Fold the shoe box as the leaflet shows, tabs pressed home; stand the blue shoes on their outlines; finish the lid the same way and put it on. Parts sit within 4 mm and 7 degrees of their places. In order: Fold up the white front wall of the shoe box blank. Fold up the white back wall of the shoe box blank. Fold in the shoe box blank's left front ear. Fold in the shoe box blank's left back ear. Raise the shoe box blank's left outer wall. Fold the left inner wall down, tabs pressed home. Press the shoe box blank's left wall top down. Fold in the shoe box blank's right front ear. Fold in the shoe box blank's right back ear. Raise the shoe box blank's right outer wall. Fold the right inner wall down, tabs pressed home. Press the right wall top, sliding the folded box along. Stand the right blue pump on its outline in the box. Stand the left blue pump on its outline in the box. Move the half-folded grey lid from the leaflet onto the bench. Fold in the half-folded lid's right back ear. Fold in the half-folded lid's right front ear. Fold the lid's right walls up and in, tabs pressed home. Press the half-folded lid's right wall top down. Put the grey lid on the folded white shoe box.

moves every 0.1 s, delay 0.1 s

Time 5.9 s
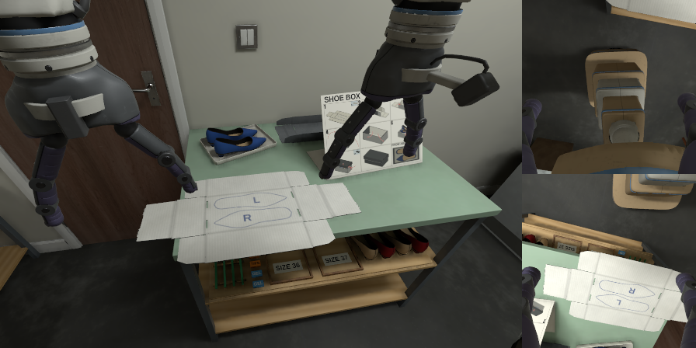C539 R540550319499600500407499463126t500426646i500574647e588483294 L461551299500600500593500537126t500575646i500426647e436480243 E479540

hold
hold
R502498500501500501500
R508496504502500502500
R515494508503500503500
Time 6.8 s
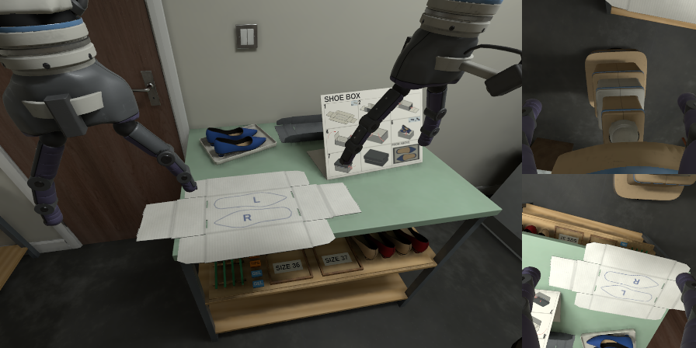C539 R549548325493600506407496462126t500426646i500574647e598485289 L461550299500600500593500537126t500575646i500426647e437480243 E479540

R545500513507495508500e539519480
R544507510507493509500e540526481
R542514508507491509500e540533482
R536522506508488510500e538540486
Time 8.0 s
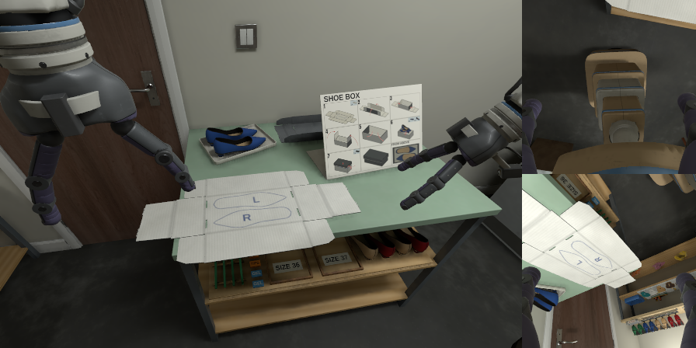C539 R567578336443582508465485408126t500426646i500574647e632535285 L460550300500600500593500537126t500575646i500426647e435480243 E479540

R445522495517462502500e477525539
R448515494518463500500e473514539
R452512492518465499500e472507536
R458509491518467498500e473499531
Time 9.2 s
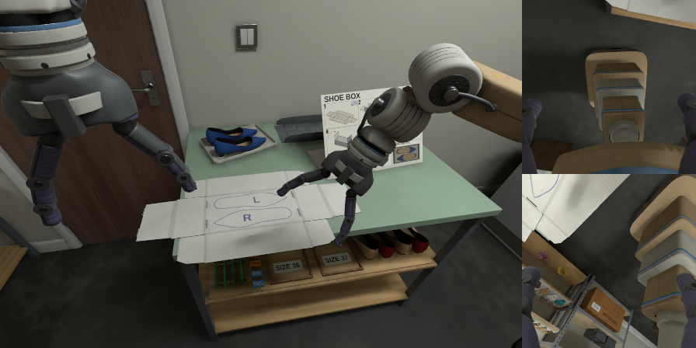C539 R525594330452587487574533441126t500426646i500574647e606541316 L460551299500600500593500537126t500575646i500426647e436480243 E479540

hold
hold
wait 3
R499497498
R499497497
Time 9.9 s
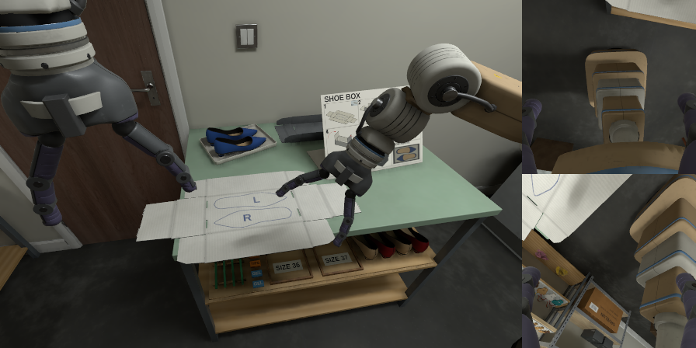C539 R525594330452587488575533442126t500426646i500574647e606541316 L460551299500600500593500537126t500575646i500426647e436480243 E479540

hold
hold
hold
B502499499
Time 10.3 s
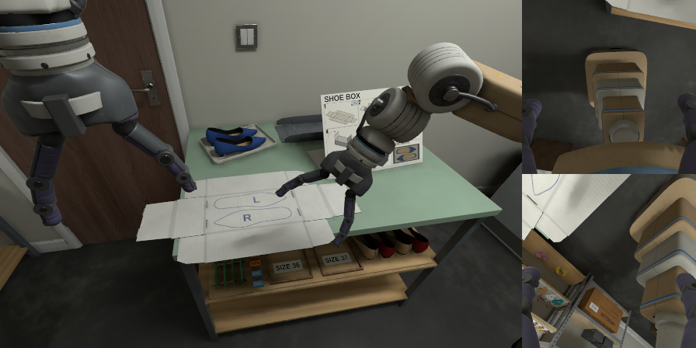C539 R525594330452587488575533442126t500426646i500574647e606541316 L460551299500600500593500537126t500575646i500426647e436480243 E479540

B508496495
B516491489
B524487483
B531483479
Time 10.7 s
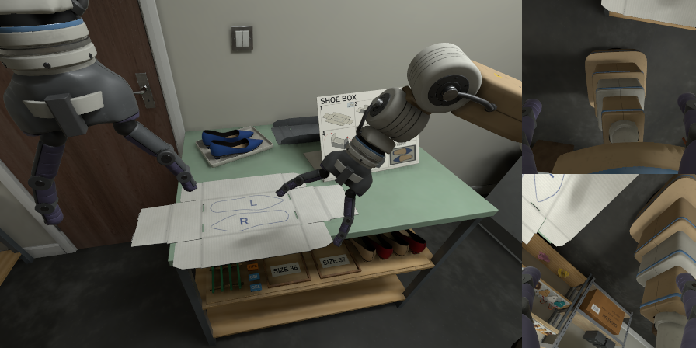C539 R525593331452587488575533442126t500426646i500574647e605541317 L460551300500600500593500537126t500575646i500426647e436480243 E479540

B536479475
B539477473
B543476471
B542477471
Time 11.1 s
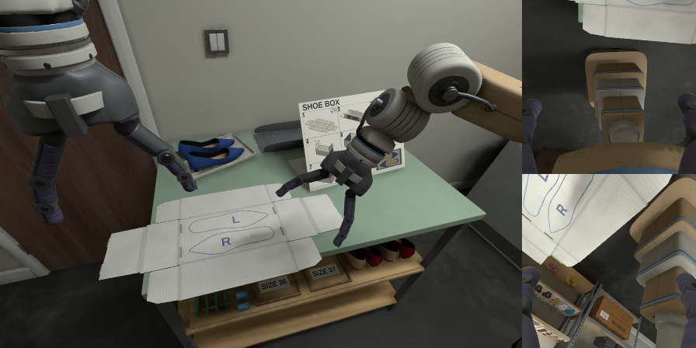C539 R525594330452587488575533442126t500426646i500574647e605541315 L460551300500600500593500537126t500575646i500426647e436480240 E479540

B541477472
B537479475
B532482478
B526485482
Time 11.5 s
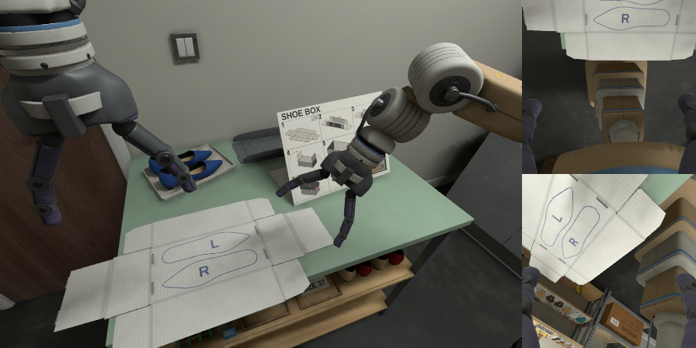C539 R525594330452587488575533442126t500426646i500574647e605541315 L460551299500600500593500537126t500575646i500426647e436480240 E479540

B518490488
B510494493
hold
hold
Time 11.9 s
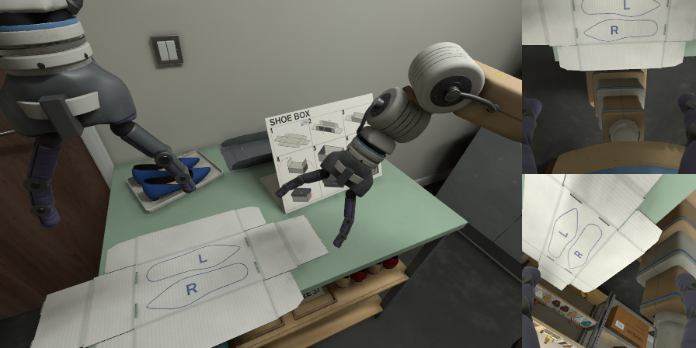C539 R525594329452587488575533442126t500426646i500574647e606541315 L460550299500600500593500537126t500575646i500426647e435480241 E479540

hold
hold
hold
hold
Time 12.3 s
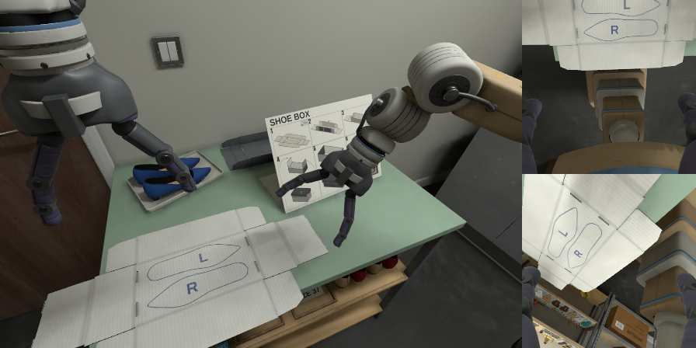C539 R525594330452587488575533442126t500426646i500574647e606541317 L460551299500600500593500537126t500575646i500426647e436480243 E479540

hold
hold
E510505
E535517
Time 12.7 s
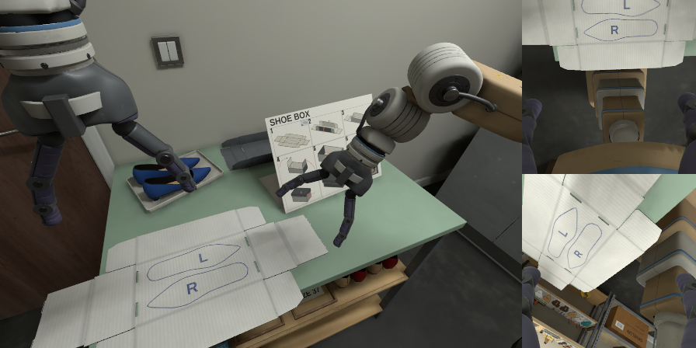C539 R525594330452587488575533442126t500426646i500574647e606541316 L460550299500600500593500537126t500575646i500426647e436480243 E479540

E563531
E579539
E573536
E548523
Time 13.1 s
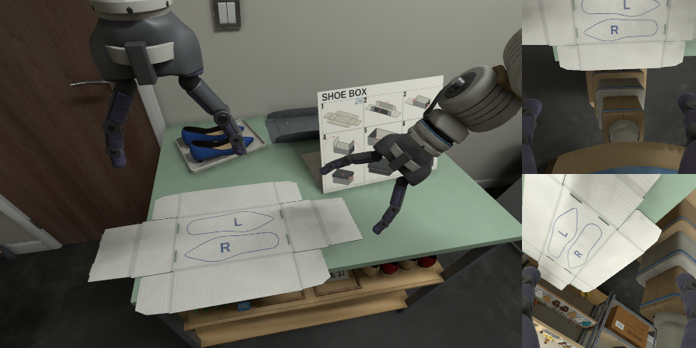C546 R549591322450587500558533426126t500426646i500574647e624539290 L479548309500600500599500513126t500575646i500426647e441477260 E493547

hold
hold
hold
hold
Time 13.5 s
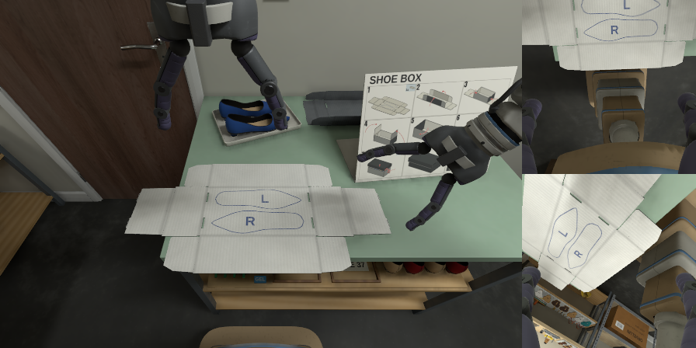C549 R560590317451587506549533419126t500426646i500574647e630538275 L488547311500600500600500501126t500575646i500426647e446476268 E500550

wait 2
Lt500501500i500499500
Lt500506497i500494497
Lt500515490i500484491
Lt500522484i500477485
Lt500520484i500478485
hold
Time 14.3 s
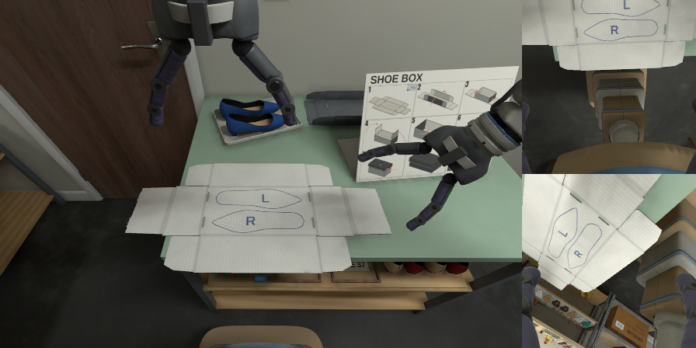C550 R560590317451587506549533419126t500426646i500574647e630538275 L489547311500600500600500501126t500589637i500412639e446476268 E500550

hold
hold
hold
Rt500502501i500499500
Rt500518507i500488505
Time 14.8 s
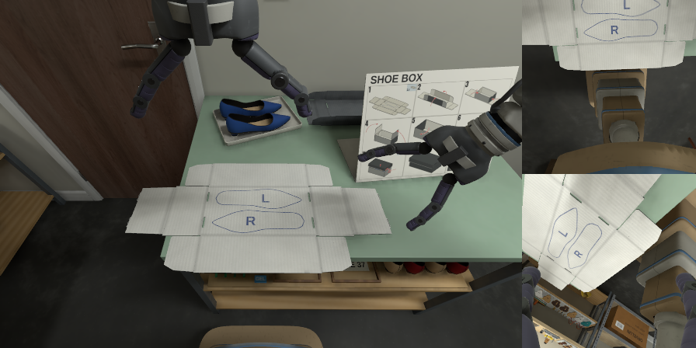C550 R560590317451587506549533419126t500426646i500574647e630538275 L489547311500600500600500501126t500601627i500398629e446476268 E500550

Rt500551510i500466510
Rt500580501i500451509
Rt500593477i500453505
Rt500564475i500463500
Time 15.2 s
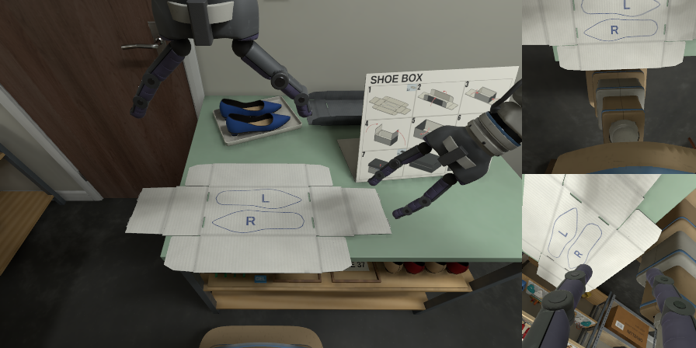C550 R560590317451587506549533419031t500491655i500538657e630538275 L489547311500600500600500501126t500601627i500398629e446476268 E500550

hold
Ri500487499
Rt500510492i500478494
Rt500498497i500475481
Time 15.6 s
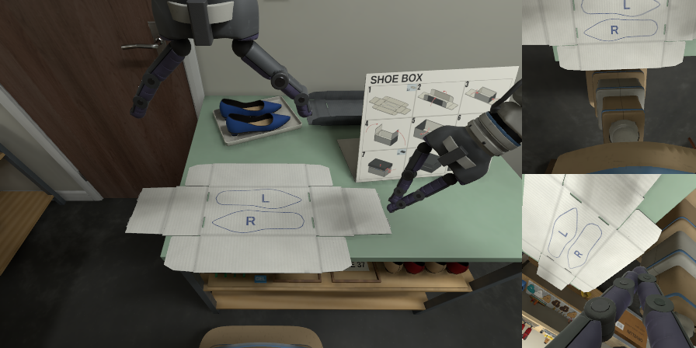C550 R560590317451587506549533419000t500522644i500532658e630538275 L489547311500600500600500501126t500601627i500398629e446476268 E500550

Rt500484501i500475462
Rt500481501i500484459
Rt500481503i500486463
Rt500492500i500493478
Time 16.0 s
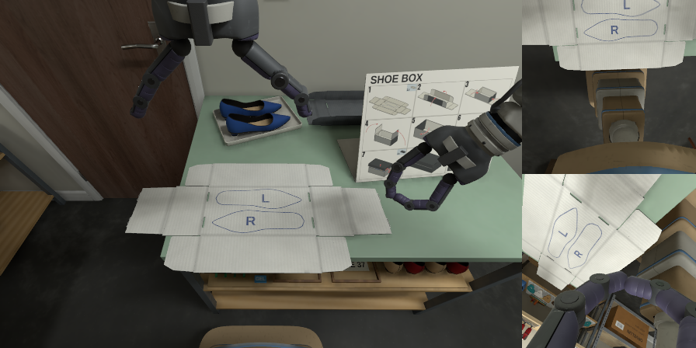C550 R560590317451587506549533419000t500506644i500515625e630538275 L489547311500600500600500501126t500601627i500398629e446476268 E500550

Rt500495501
Ri500501496
R498500497499502500500i500499496 L499505501501500500500
R496505494495508500500t500501500e500497498 L499524508503500500500
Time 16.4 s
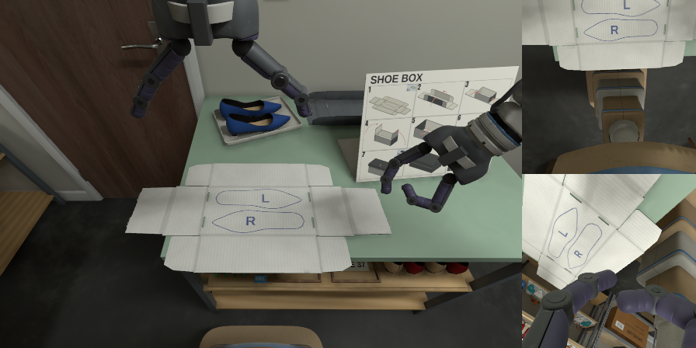C550 R560590317451587506549533419000t500499645i500513611e630538275 L489547312500600500600500501126t500601627i500398629e446476268 E500550

R494509490492514500500t500501500e502494497 L499542514505500500500
R492510488491517499500e501496499 L498551517507500500500e495519528
R491510487490517499500e499501501 L499551517508500500500
R492511487490517500500t500501501i500499499e500506502 L499552516507500500500
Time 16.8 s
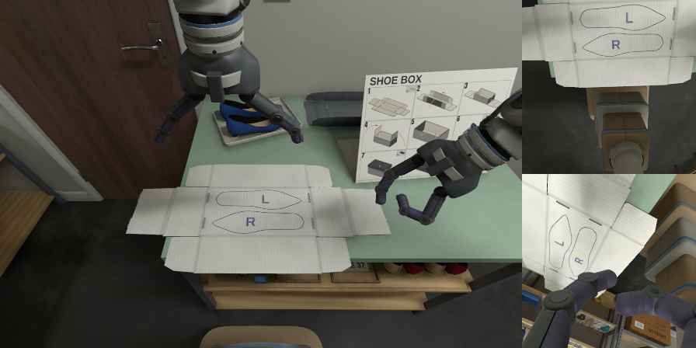C550 R558595313453588506531523408000t500499645i500512609e631536274 L488565318499600507600501501126t500601627i500398629e444481276 E500550

R493509488491516500500e499506502 L499548516507500500500
R493510488491517500500e499505502 L499550517508500499500
R492512487490517500500e498506504 L498552517508500499500
R492511488490517499500e497505504 L498551518508500500500e507535524
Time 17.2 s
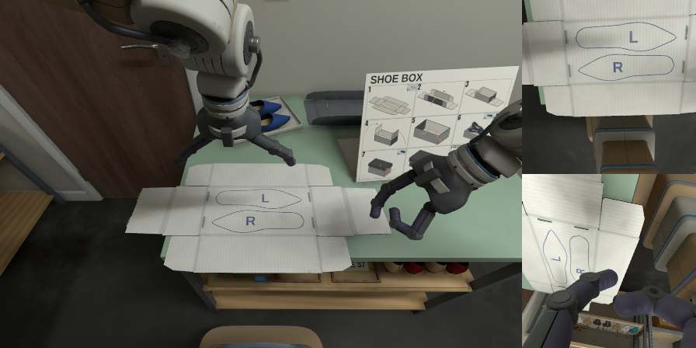C550 R555599308454589505508510401000t500500646i500512608e631538274 L488586326499599516600501501126t500601627i500398629e445491285 E500550

R492511488491517499500 L499550517507500500500e506541524
R492510488491517499500 L499551517507500500500e505545523
R492510488491517500500 L499550517508501500500e504547521
R493511488491517500500 L499551517508501500500e502553519
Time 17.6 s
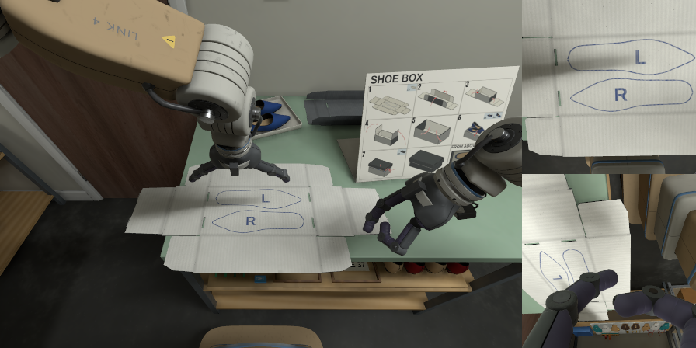C550 R552604304456590504483496401000t500500646i500511608e630540276 L488608333498597525600501501126t500601627i500398629e448507295 E500550

R493511488492517499500 L499551518507500500500e500558516
R492510488492517499500 L499551518506500500500e499562512
R492509488492517499500 L498543516504500500500e501553506
R492510488491518499500 L497526508
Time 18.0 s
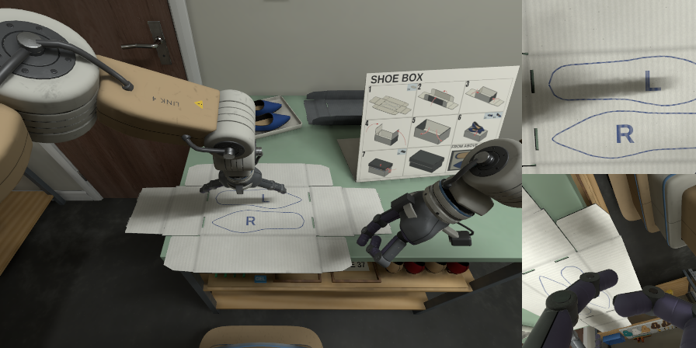C550 R550609299458591504459485410000t500500646i500511608e628543277 L489629341498595533600501501126t500601627i500398629e448530301 E500550

R493511488491518499500
R493510488492517499500
R492510488492517499500 L499498499
R492511488492518499500
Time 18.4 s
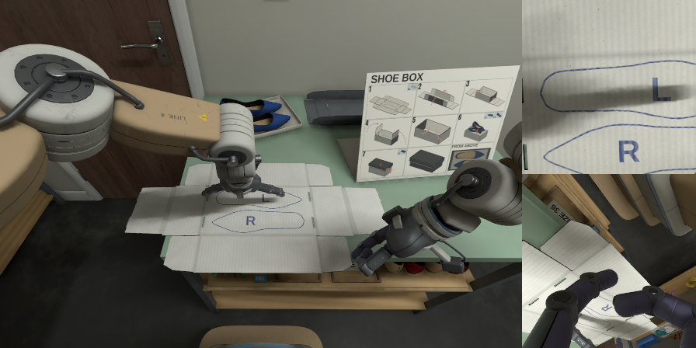C550 R547614294461592503437476426000t500500646i500511608e626546280 L488633343498594534600501501126t500601627i500398629e448537302 E500550

R492511488492518499500
R493511488492518499500
R493510488493517499500
R493510488493518499500
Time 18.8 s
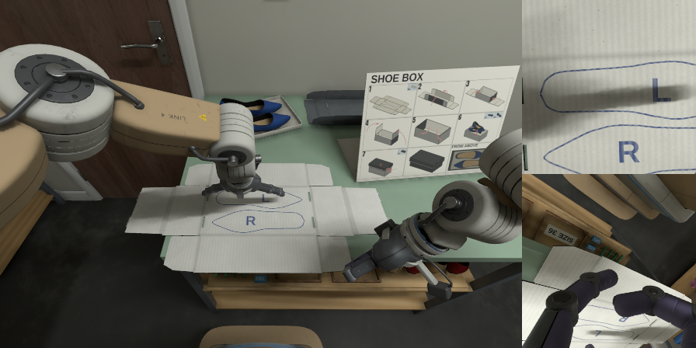C550 R544619290463593502420469448000t500500646i500511608e622549283 L488633343498594534600501501126t500601627i500398629e448537302 E500550

R492510488493518499500
R492511488493518499500
R492511488493518499500
R493510488493518499500
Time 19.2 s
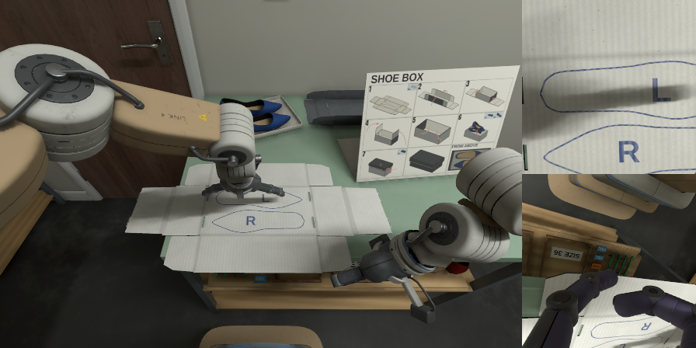C550 R542624285465594502410466474000t500500646i500511608e618553286 L488633343498594534600501501126t500601627i500398629e448537302 E500550

R493510488493518499500e489505506
R492511487493518499500e488504507
R492510488493517499500e488501508
R493511488493518498500e487504509
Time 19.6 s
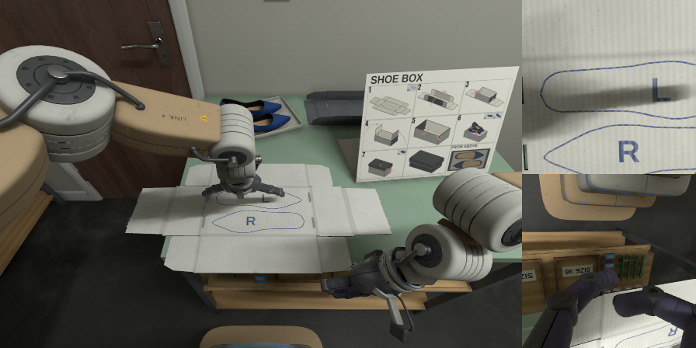C550 R539630280467594501406467501000t500500646i500511608e614557289 L488634343498594534600501501126t500601627i500398629e448537302 E500550

R493510489493519498500
R492511488493519499500
R492511488494518499500
R493511488494518499500
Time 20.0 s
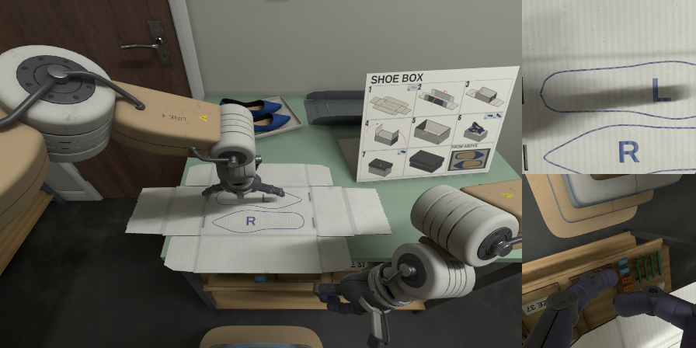C550 R536635276469595500409470530000t500500646i500511608e608560291 L489634343498594534600501501126t500601627i500398629e448537302 E500550

R492513487494517498500
R490521484495515498500
R490524483496512499500
R494516488498507500500
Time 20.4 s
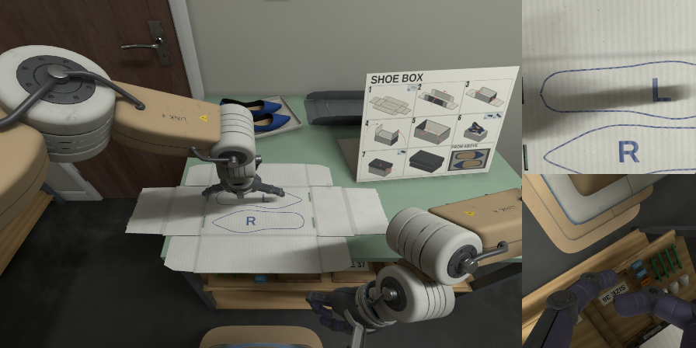C550 R533643270471596500418476552000t500500646i500511608e602567292 L489634343498594534600501501126t500601627i500398629e448537302 E500550

hold
hold
hold
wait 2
L498498498
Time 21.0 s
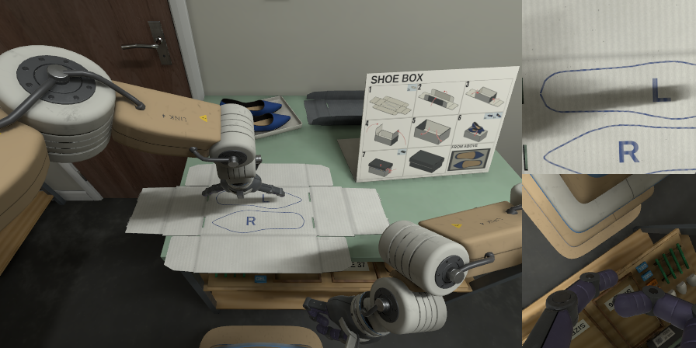C550 R532646268471596500420476555000t500500646i500511608e600571290 L489634343498594534600501501126t500601627i500398629e448537302 E500550

hold
hold
L499498499
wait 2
L500509499e501514500
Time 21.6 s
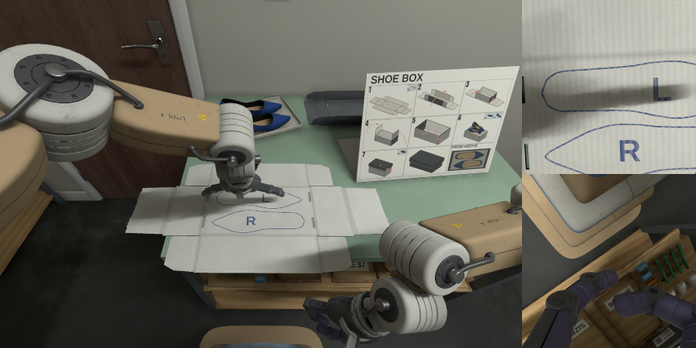C550 R532646268471596500420476555000t500500646i500511608e601571290 L488633343498594534600501501126t500601627i500398629e448537302 E500550

L500523500e503528499
L500529500
L499526500
R499499499 L499517499
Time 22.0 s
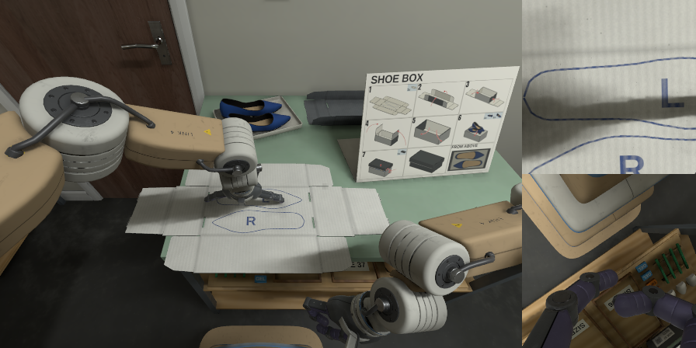C550 R532646268471596500420476555000t500500646i500511608e601571290 L489643343498594534600502501126t500601627i500398629e449545301 E500550

L498507498501500500500
hold
hold
L499506484493500501500
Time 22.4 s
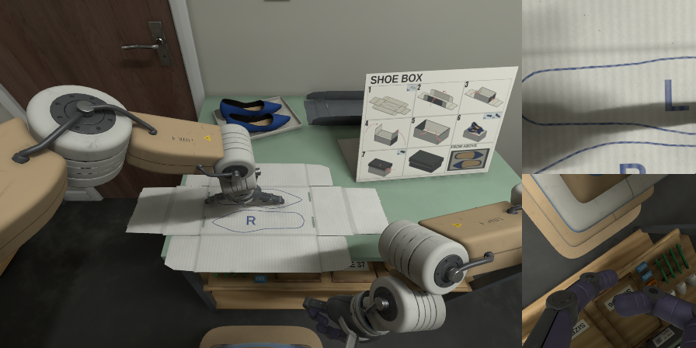C549 R532646269471596500420476555000t500500646i500511608e601571291 L489644344499594535600500501126t500602626i500396627e448547302 E500550

L500506469486500501500i500502502
L501506459483500501500i500503502
L500506459484500502500i500504503
L500506459483500501500
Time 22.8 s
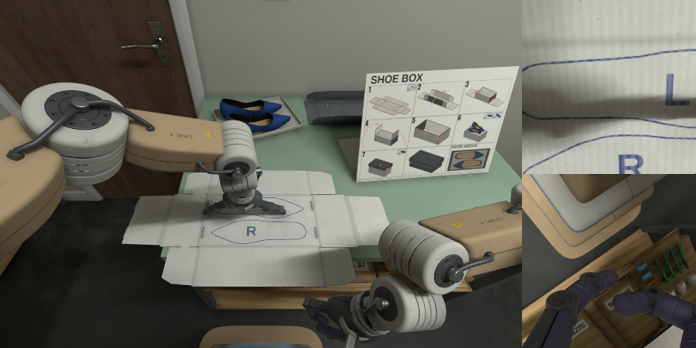C550 R532646269471596500420476555000t500500646i500511608e601571290 L490644333499598519600500501126t500602626i500396627e448546302 E500550

L500506461483500501500i500504503
L500506472t500499501
L499506485495501501500i500505504
Lt500498501
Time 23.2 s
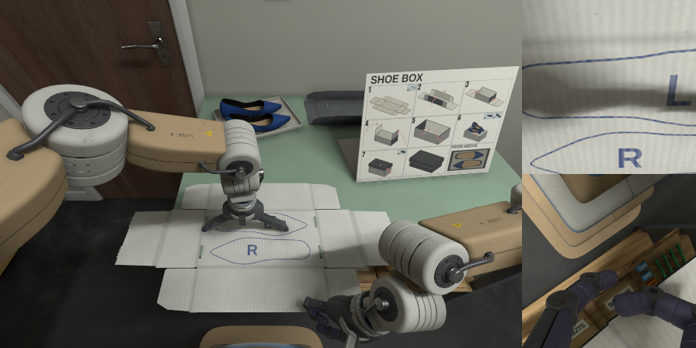C550 R532646269471596500420476555000t500500646i500511608e601571290 L490644321499600502600501502126t500602626i500396627e448547302 E500550

hold
R498499501 Li500506504
R493499513
R489496524
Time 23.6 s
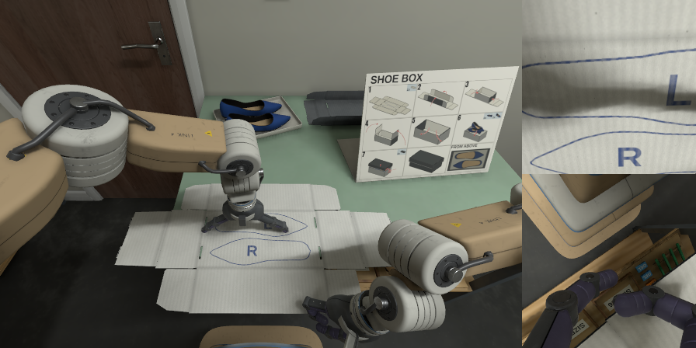C549 R532646270471596500420476555000t500500646i500511608e600571291 L490644321499600501600501501126t500602626i500396628e448547302 E500550

R490481521 Li500506504
R495466512e490463520
R499457513e493450521 Lt500498501
R499457521t500504498 Li500506504
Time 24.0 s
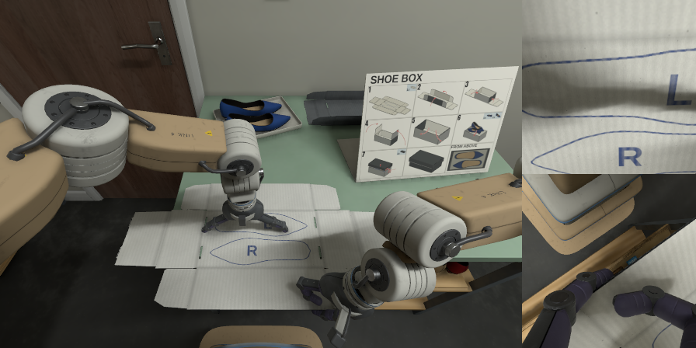C549 R529637277471596500420476555000t500497648i500511608e597564296 L490644321499600501600501502126t500602626i500397628e448547302 E500550

R499462532500500499500t500505498
R499470541
R499480547t500506497
R500491549 Li500507504
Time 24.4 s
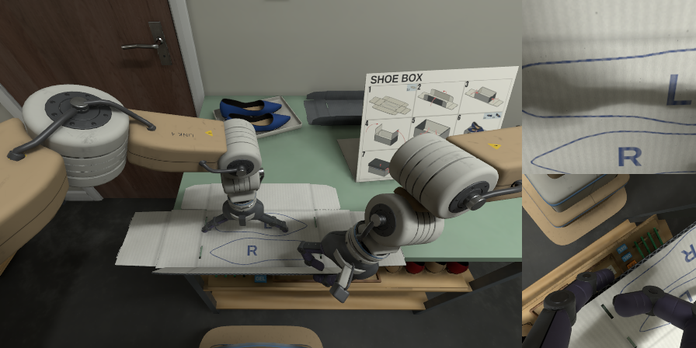C549 R529623291472596500420477556000t500497647i500511608e599547300 L490644321499600501600501502126t500602626i500397628e449547302 E500550

R500503549t500506497 Li500507505
R499510545
R499509530t500506497
R500501510
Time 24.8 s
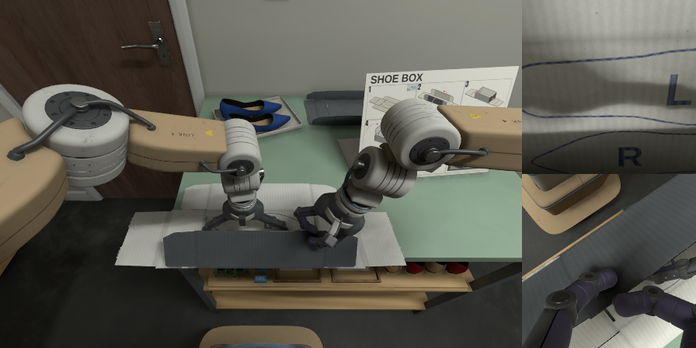C549 R529625309472596499420477556000t500501646i500511608e599546300 L490644321499600501600501502126t500602626i500397628e448547302 E500550

R502484488
R504470477e508481498
R506465480501498500500t500501500e510478497 Lt500498502
R506469492502495500500t500500501e508483497
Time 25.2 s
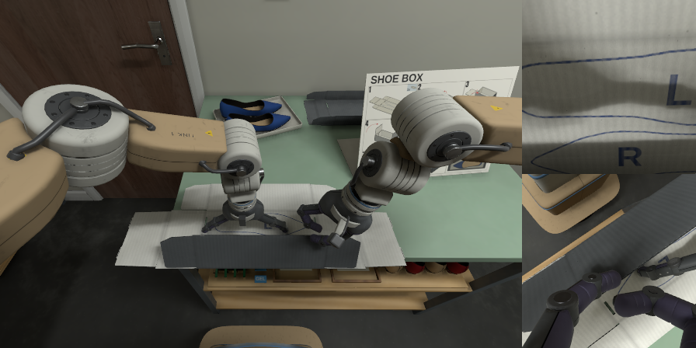C550 R530618305471596500420476555000t500503644i500511608e601543299 L490644321499600501600501502126t500602626i500397628e448547302 E500550

R504481505503490500500t500498502 L498505495i500508505
R502491515505486500500t500497502 L499502495
R501498520506484500500t500497501 L499495495t500497502
R501499521506484500500 L499488496i500506504
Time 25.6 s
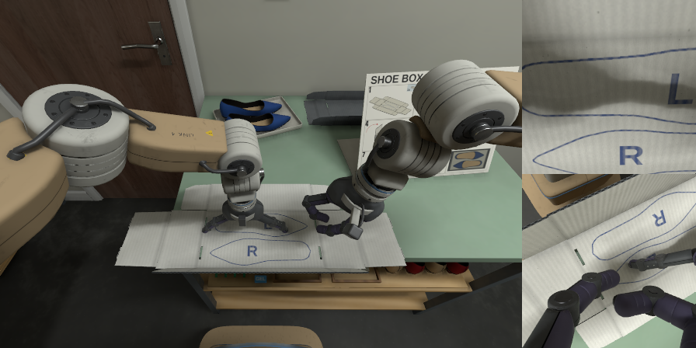C550 R532611308471596501413473541000t500502646i500511608e603538298 L490644321498600500600502501126t500602626i500400630e449546301 E500550

R501498522507482501500 L499488497i500503502
R501498522507482501500 Lt500501499i500496498
R502499523507482500500 Li500494496
R501499523508482500500 L499498497t500502499
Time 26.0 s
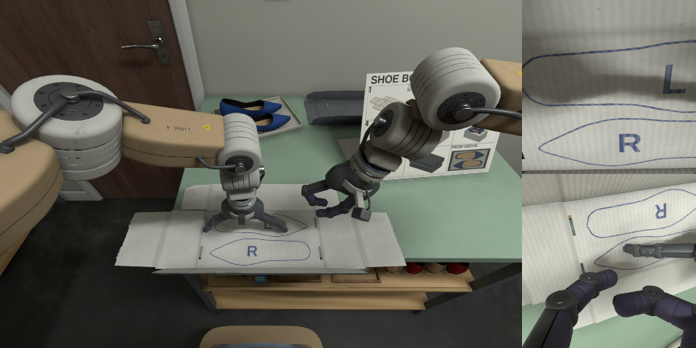C550 R533611318469595502406469515000t500500646i500511608e603537298 L490641320498600500600502501126t500600627i500402631e448544302 E500550

R501500523508482500500 L499496486i500497498
R501500522507482500500 L499495473e493504502
R500501523508482500500 L499498460
R500502523508482500500 L499501456
